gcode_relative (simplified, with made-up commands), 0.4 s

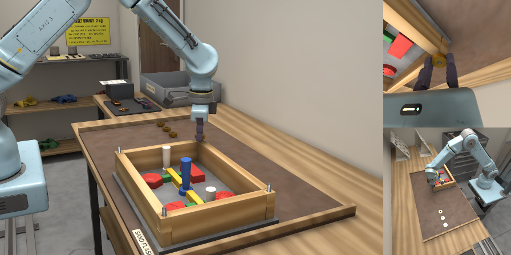R 591 -94 99, -1 0 -100, 47 88 0, 27. Base. Camera 161 -979 445, 39 86 -32, 91 -41 1

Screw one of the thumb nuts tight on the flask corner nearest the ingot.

G91 G1 X7.2 Y-9.0 Z-0.1 A-0.1 B-0.1 C-47.1 S24.6
